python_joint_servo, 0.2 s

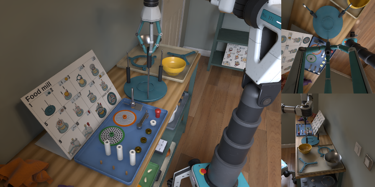R joints 91 61 -78 113 -85 102 85, 420 -235 288, 0 0 -100, -84 54 0, 17, tips 0 -15 199, 12 7 199, -13 7 199. Torso joints 458. Base. Camera 574 624 717, -11 -79 -61, -99 13 1
arm.servo_j([1.590, 1.070, -1.362, 1.977, -1.480, 1.777, 1.484])
arm.gripper.move(0.017)
arm.move_thumb(0.000, -0.015, 0.199)
arm.move_index(0.012, 0.007, 0.199)
arm.move_middle(-0.013, 0.007, 0.199)
torso.move(0.458)
base.move(0.000, 0.000, 0.000)

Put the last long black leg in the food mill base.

arm.servo_j([1.554, 1.079, -1.378, 1.987, -1.513, 1.739, 1.479])
arm.gripper.move(0.002)
arm.move_thumb(0.000, -0.009, 0.197)
arm.move_index(0.005, 0.003, 0.196)
arm.move_middle(-0.004, 0.001, 0.196)
